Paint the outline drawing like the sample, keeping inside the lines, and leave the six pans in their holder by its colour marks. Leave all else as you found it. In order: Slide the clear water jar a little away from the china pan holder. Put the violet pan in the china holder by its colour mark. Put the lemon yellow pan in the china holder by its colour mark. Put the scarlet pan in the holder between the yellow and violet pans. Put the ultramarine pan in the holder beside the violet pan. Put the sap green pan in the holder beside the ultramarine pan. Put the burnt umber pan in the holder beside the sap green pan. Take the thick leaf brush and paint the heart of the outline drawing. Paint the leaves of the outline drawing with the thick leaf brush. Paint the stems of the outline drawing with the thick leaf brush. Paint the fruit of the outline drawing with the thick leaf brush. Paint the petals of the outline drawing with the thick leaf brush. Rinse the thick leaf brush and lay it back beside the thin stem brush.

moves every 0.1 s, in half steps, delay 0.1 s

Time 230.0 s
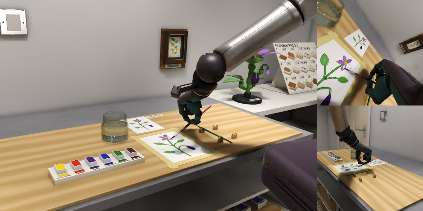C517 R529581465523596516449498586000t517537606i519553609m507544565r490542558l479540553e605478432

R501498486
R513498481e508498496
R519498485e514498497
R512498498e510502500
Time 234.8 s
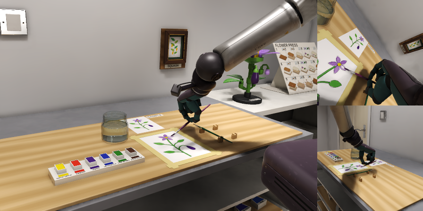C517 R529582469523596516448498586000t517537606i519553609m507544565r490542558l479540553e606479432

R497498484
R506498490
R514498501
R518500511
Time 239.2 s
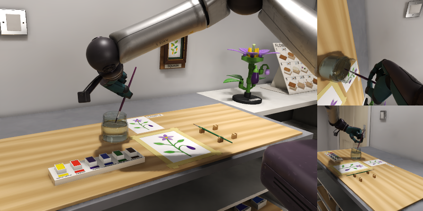C517 R478561455556565552433497575000t517537606i519553609m507544565r490542558l479540553e548488419

R498510494
R510476504
R519446515
R529422521
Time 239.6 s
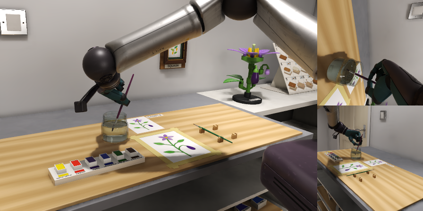C517 R478561455556565552433497575000t517537606i519553609m507544565r490542558l479540553e549486419

R529416515
R515432475e520468489
R495460426498502504500
R488496395492504512500
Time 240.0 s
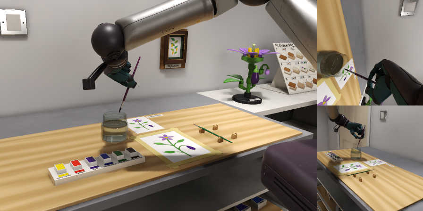C517 R482549456555565552433497575000t517537606i519553609m507544565r490542558l479540553e555480418

R490522394483508521500
R502540406479512527500
R505546416475512531500
R507550420475512533500
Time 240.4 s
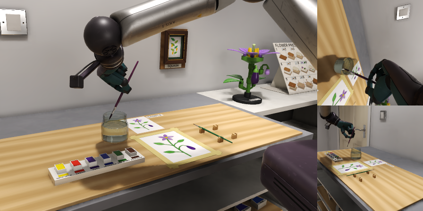C517 R480553436548577543438496578000t517537606i519553609m507544565r490542558l479540553e553479416

R507552422473512533500
R507552422473514535500
R507554424473514533500e507520522
R507554438479510527500e501524522
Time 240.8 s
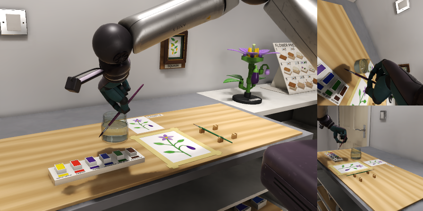C517 R480563421533591525445497583000t517537606i519553609m507544565r490542558l479540553e555481419

R506552456485506519500
R505536476
R502518490496502504500
hold
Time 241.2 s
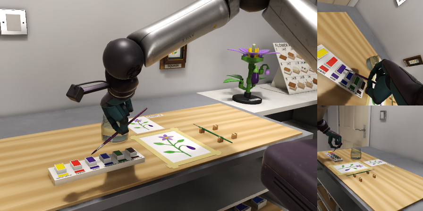C517 R480572414524596516448498586000t517537606i519553609m507544565r490542558l479540553e555484422

R502498498
hold
hold
hold
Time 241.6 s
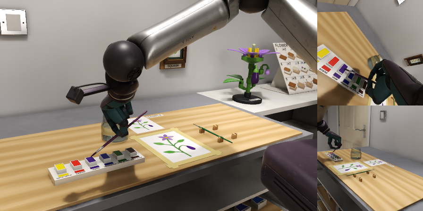C517 R480572414524596516449499586000t517537606i519553609m507544565r490542558l479540553e555484422

R502506500
R502514500
R504516500
R504514500
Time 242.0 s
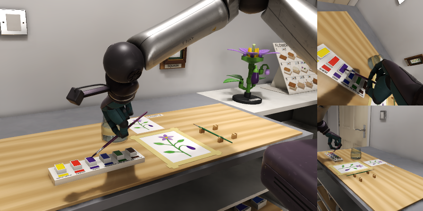C517 R480574414524596516449499586000t517537606i519553609m507544565r490542558l479540553e554485422

R502508504
R498502506
R496490506
R500480504
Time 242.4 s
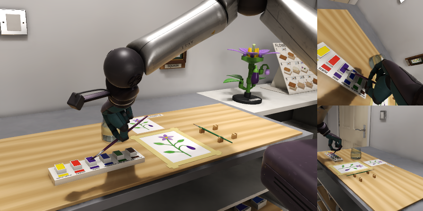C517 R480575415524596516449499586000t517537606i519553609m507544565r490542558l479540553e554486422

R513472513
R531468529
R554478552
R571488571
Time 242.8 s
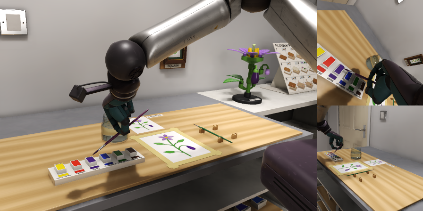C517 R482571418524596516449498586000t517537606i519553609m507544565r490542558l479540553e560482424

R581498583e589482530
R585500588e593486528
R585502588
R585502586
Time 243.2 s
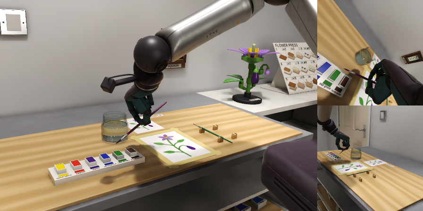C517 R496571433524596516449499586000t517537606i519553609m507544565r490542558l479540553e577478429

R585502586
R587502586
R586502588e590494504
R585502586e588498504
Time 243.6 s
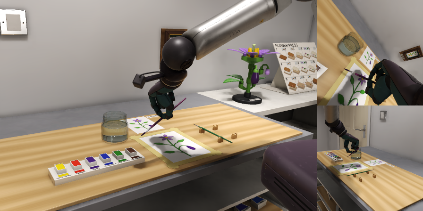C517 R511571449524596516449499586000t517537606i519553609m507544565r490542558l479540553e594476430

R581508583
R573516575
R554534552
R531544529
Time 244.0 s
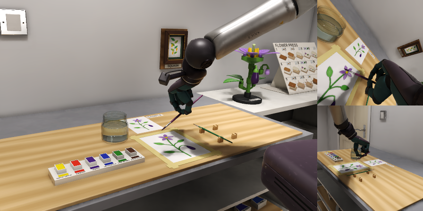C517 R524573463524596516449499586000t517537606i519553609m507544565r490542558l479540553e604476430

R514536511
hold
hold
hold
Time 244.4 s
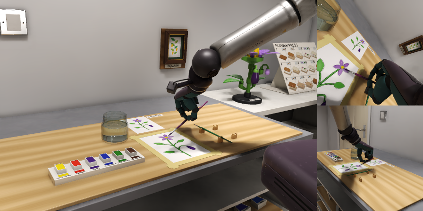C517 R528579467524596516449499586000t517537606i519553609m507544565r490542558l479540553e606479432

R502502498
R502508500
R504510500
R504510500
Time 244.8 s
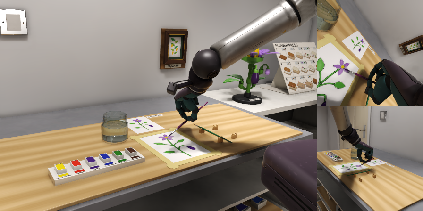C517 R528580467524596516449499586000t517537606i519553609m507544565r490542558l479540553e605480433

R506506498
R508502496
R514498501
R518498505
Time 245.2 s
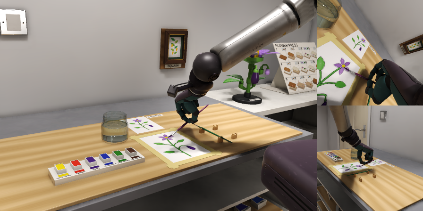C517 R529581467524596516449499586000t517537606i519553609m507544565r490542558l479540553e605480433

R518498509e518504501
R516498511
R512498512
R510498512
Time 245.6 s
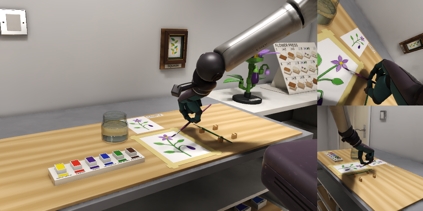C517 R531581469524596516449499586000t517537606i519553609m507544565r490542558l479540553e609480432

R498498506
R488498500
R482498495
R484500493
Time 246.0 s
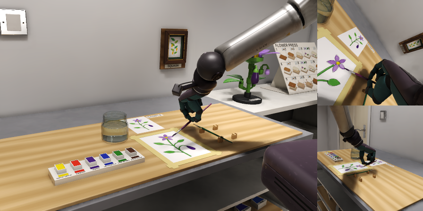C517 R531581470524596516448499586000t517537606i519553609m507544565r490542558l479540553e607481433

R488500490
R491498486
R497498486
R503498486
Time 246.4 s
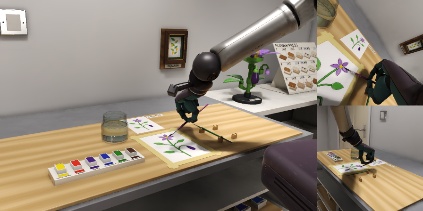C517 R528581468524596516449499586000t517537606i519553609m507544565r490542558l479540553e605481433

R512498494
R518498503
R522498511
R519498515
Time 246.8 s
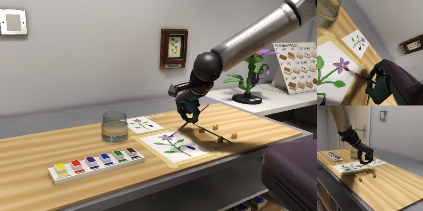C517 R529581467524596516449498586000t517537606i519553609m507544565r490542558l479540553e606480433

R508498510
R494500504
R484500495
R482498491
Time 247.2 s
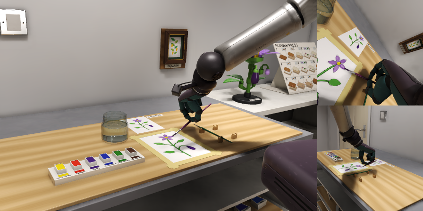C517 R531581469524596516449499586000t517537606i519553609m507544565r490542558l479540553e608480432

R489498486e494506506
R497498484
R506498492
R514498503
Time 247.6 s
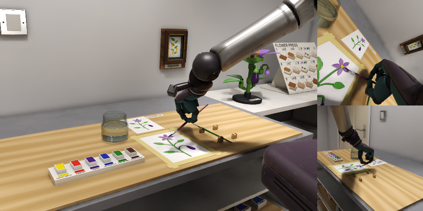C517 R528581467524596516449499586000t517537606i519553609m507544565r490542558l479540553e606481433

R518498509
R518498511
R504498506
R492498498
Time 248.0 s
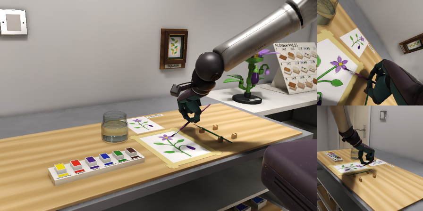C517 R531581469524596516449499586000t517537606i519553609m507544565r490542558l479540553e608480433

R484500491
R490498490
R504498496
R514498503
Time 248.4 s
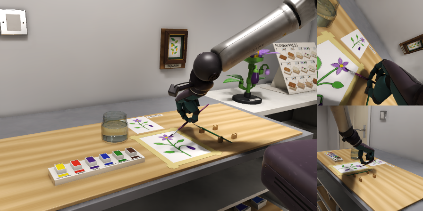C517 R529581468524596516449499586000t517537606i519553609m507544565r490542558l479540553e606481433

R508498500
R494498494
R488490490
R490484492
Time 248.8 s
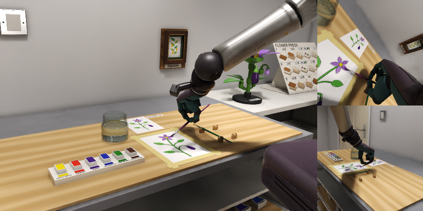C517 R529581468524596516449499586000t517537606i519553609m507544565r490542558l479540553e606480433

R492484488
R493490482
R495496484
hold
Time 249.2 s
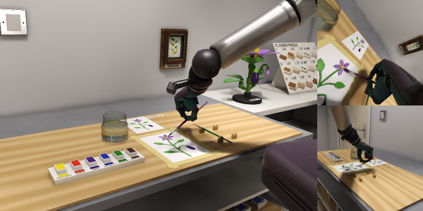C517 R527579466524596516449499586000t517537606i519553609m507544565r490542558l479540553e605479432

hold
hold
R502504498
R502508498
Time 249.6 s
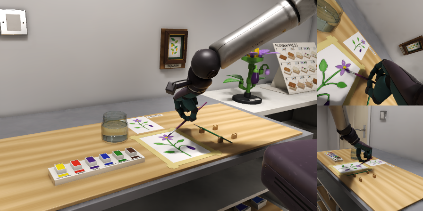C517 R527579465524596516449499586000t517537606i519553609m507544565r490542558l479540553e605479432

R502512498e504514510
R504510498
R506506492
R509502486
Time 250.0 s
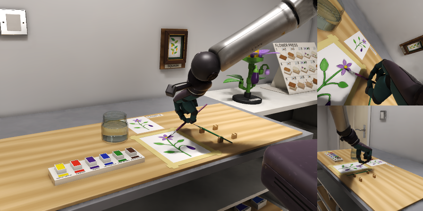C517 R527581465524596516449499586000t517537606i519553609m507544565r490542558l479540553e605481433

R513498485
R517498487
R520498489
R520500493
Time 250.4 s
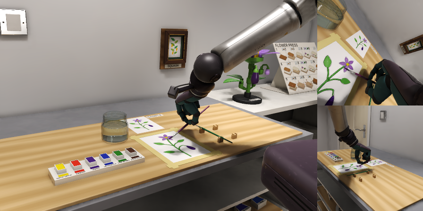C517 R529581463524596516449498586000t517537606i519553609m507544565r490542558l479540553e606480432

R512498502
R502498510
R495498516
R493500516
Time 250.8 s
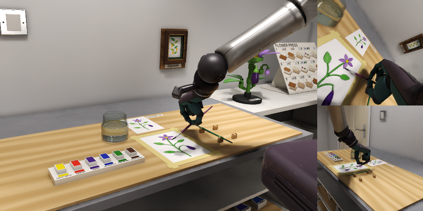C517 R531581464524596516449498586000t517537606i519553609m507544565r490542558l479540553e607479432

R489498514
R486498507
R488498502
R492500494
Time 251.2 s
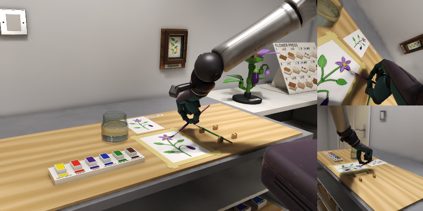C517 R528581466524596516449499586000t517537606i519553609m507544565r490542558l479540553e605480433

R498500490
R503498486
R509498486
R513498487
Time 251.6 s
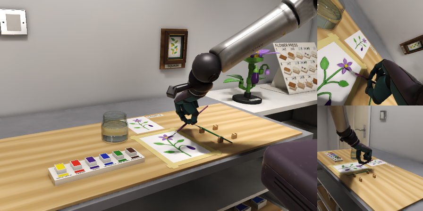C517 R528581464524596516449499586000t517537606i519553609m507544565r490542558l479540553e605480432

R516498489
R518498491
R512498502
R501498514e508508506
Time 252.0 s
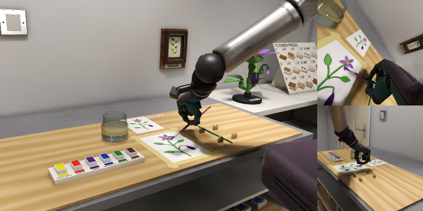C517 R530581463524596516449499586000t517537606i519553609m507544565r490542558l479540553e606479432

R489498518
R483498513
R488500498
R501498486
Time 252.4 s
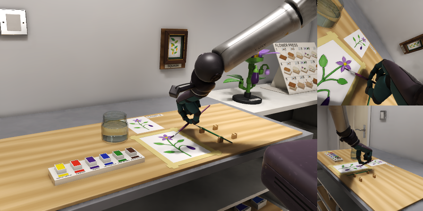C517 R528581465524596516449499586000t517537606i519553609m507544565r490542558l479540553e605480433

R513498483
R519498487
R510500500
R500500510
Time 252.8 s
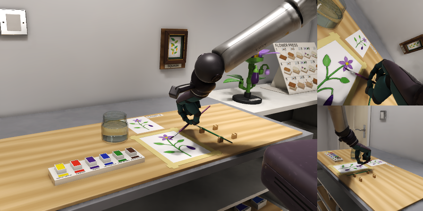C517 R530581463524596516449498586000t517537606i519553609m507544565r490542558l479540553e606479432

R490498512
R490498504
R500498492
R510498488
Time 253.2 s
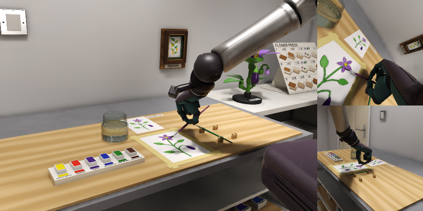C517 R528581465524596516449499586000t517537606i519553609m507544565r490542558l479540553e605480433

R508498496
R498498508
R492490508
R492480502
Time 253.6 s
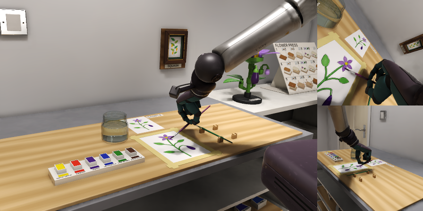C517 R529581465524596516449498586000t517537606i519553609m507544565r490542558l479540553e606480432

R492456496502498498500e503480486
R484438495506496494500e495472478
R464428493513494485500e463470478
R441428486519492475500
